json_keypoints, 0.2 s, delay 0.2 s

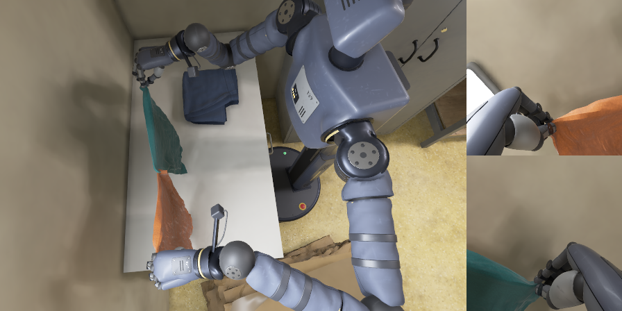R 558 -192 1343, 50 3 -87, 87 -4 50, 0, tips 14 38 124, 22 50 126, 3 48 125, -13 47 122, -28 49 109. L 586 325 1344, 50 -9 -86, -86 7 -50, 0, tips 23 -44 123, 23 -56 127, 6 -42 121, -12 -47 122, -28 -49 109. Base. Camera 391 344 2025, -6 -33 -94, -97 24 -2
{"right": {"points": [498.4, -195.7, 1446.4, 549.8, -191.5, 1337.6, 567.1, -192.2, 1347.6], "thumb": [14.0, 38.3, 124.2], "index": [22.3, 50.1, 125.6], "middle": [3.3, 48.1, 125.1], "ring": [-12.6, 46.9, 121.8], "little": [-27.6, 48.8, 109.2]}, "left": {"points": [525.9, 336.0, 1447.2, 577.0, 325.7, 1338.6, 594.2, 324.2, 1348.7], "thumb": [22.9, -43.8, 122.9], "index": [22.5, -56.3, 127.3], "middle": [5.6, -42.4, 120.8], "ring": [-12.1, -47.4, 121.8], "little": [-28.0, -49.2, 109.1]}, "base": [0.0, 0.0, 0.000]}

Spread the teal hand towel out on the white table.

{"right": {"points": [498.1, -195.7, 1446.6, 549.4, -191.5, 1337.7, 567.1, -192.3, 1347.9], "thumb": [21.0, 80.5, 98.8], "index": [18.2, 24.2, 112.3], "middle": [5.4, 36.2, 118.4], "ring": [-12.6, 47.6, 121.8], "little": [-27.6, 49.5, 109.2]}, "left": {"points": [525.4, 336.1, 1447.6, 576.6, 325.9, 1339.1, 593.8, 324.4, 1349.2], "thumb": [22.2, -80.2, 99.6], "index": [18.2, -24.5, 111.7], "middle": [4.7, -39.0, 118.6], "ring": [-12.1, -47.3, 121.8], "little": [-27.7, -49.9, 109.1]}}
